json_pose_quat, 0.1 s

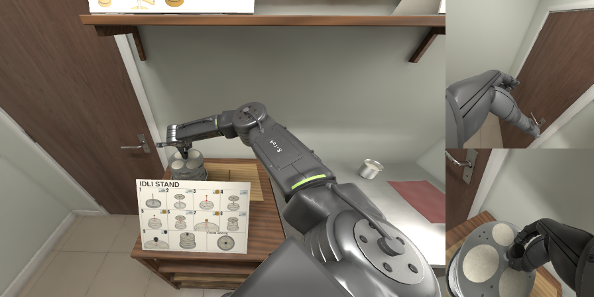R 680 -208 1110, -1 -1 -100, 85 -52 0, 30, tips 11 16 105, 20 59 106, 5 60 106, -8 34 49, -18 34 44. L 497 150 1523, 73 -56 -39, -62 -78 -3, 81, tips 13 10 103, 18 -89 104, 3 -89 105, -11 -90 102, -24 -88 86. Base. Head -35 40. Camera 125 -48 1606, 62 -44 -65, -58 -82 0
{"right": {"position": [0.680, -0.208, 1.110], "rotation": [0.001, 0.872, 0.489, -0.004], "gripper": 0.030, "thumb": [0.011, 0.016, 0.105], "index": [0.020, 0.059, 0.106], "middle": [0.005, 0.060, 0.106], "ring": [-0.008, 0.034, 0.049], "little": [-0.018, 0.034, 0.044]}, "left": {"position": [0.497, 0.150, 1.523], "rotation": [0.170, 0.785, -0.285, 0.524], "gripper": 0.081, "thumb": [0.013, 0.010, 0.103], "index": [0.018, -0.089, 0.104], "middle": [0.003, -0.089, 0.105], "ring": [-0.011, -0.090, 0.102], "little": [-0.024, -0.088, 0.086]}, "base": [0.000, 0.000, 0.000], "head": [-0.615, 0.701]}

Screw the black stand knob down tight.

{"right": {"position": [0.678, -0.208, 1.110], "rotation": [-0.001, 0.691, 0.723, -0.003], "gripper": 0.039, "thumb": [0.011, 0.013, 0.105], "index": [0.020, 0.065, 0.106], "middle": [0.005, 0.065, 0.106], "ring": [-0.008, 0.034, 0.051], "little": [-0.017, 0.033, 0.047]}, "left": {"position": [0.497, 0.148, 1.523], "rotation": [0.169, 0.785, -0.285, 0.523]}}
